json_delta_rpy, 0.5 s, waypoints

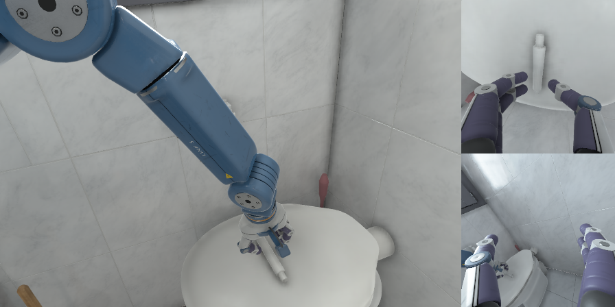R 629 -239 391, 85 53 -6, 47 -80 -38, 126, tips 0 -75 146, 12 74 147, -12 74 147. L 638 275 67, 20 28 -94, -98 0 -21, 32, tips 0 25 145, 12 -25 146, -12 -25 146. Camera 464 -117 526, 24 85 -47, 95 -31 -9

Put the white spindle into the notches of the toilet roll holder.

{"right": {"position": {"x": 0.1, "y": 0.5, "z": 0.1}}, "left": {"position": {"x": 10.1, "y": 13.2, "z": -44.8}, "rotation": {"roll": 0.0, "pitch": -0.2, "yaw": -0.1}, "grip": 0.24, "thumb": {"thumb_x": 0.0, "thumb_y": -0.2, "thumb_z": 0.4}, "index": {"index_x": 0.0, "index_y": 1.6, "index_z": 0.7}, "middle": {"middle_x": 0.0, "middle_y": 1.6, "middle_z": 0.7}}}
